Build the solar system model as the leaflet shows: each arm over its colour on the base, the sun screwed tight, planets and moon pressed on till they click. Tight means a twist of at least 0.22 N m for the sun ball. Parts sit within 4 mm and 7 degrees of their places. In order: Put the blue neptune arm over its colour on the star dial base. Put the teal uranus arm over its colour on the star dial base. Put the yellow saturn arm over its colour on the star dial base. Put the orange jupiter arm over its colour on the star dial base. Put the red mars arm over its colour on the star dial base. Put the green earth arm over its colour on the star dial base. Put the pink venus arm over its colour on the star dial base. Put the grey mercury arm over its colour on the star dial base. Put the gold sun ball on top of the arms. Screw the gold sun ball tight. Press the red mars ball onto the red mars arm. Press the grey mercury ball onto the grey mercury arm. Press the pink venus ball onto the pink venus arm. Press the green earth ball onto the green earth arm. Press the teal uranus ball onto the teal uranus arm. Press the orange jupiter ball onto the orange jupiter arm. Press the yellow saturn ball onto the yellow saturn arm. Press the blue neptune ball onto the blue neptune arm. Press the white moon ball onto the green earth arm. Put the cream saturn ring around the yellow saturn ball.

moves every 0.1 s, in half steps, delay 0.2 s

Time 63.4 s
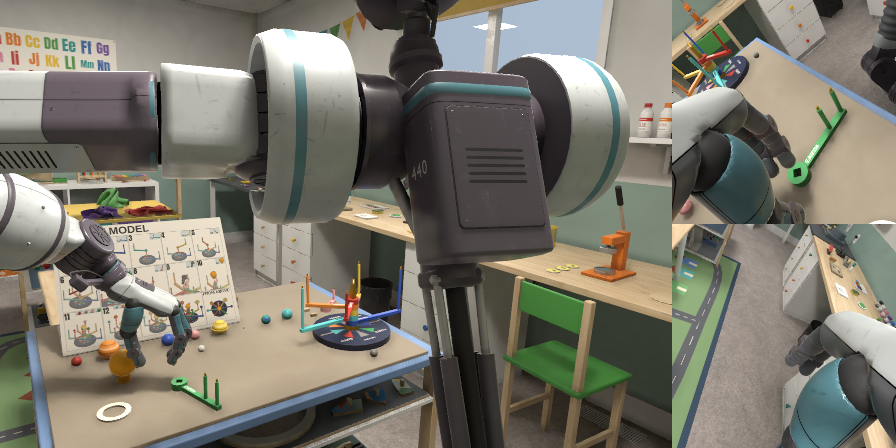C511 R569547645500600500471500596119t521486652i530630654m506630655e646517531 L413613470500600500407500463038t522471654i533413655m510413655e363504370

L538508511500464500500
L539540513500466500500
L528570511500476500500
L515572507500486500500
L505552504t500497500i500502500m500502500
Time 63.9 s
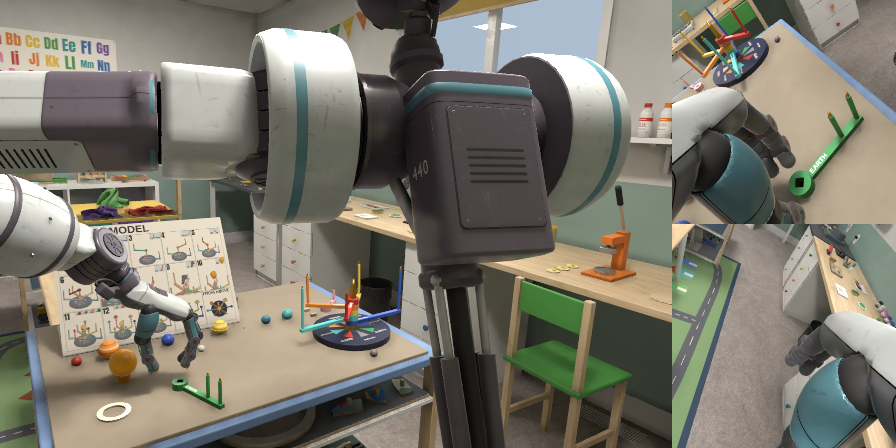C511 R570547644500600500471500596119t521486652i530630654m506630655e647517531 L420621472500600499417500444038t522471654i533413655m510413655e362505373

L500526500t500494500i500505500m500505500
L500510497i500501500
Lt500494500i500499500m500505500
Lt500494500m500505500
Lt501493499m500505500
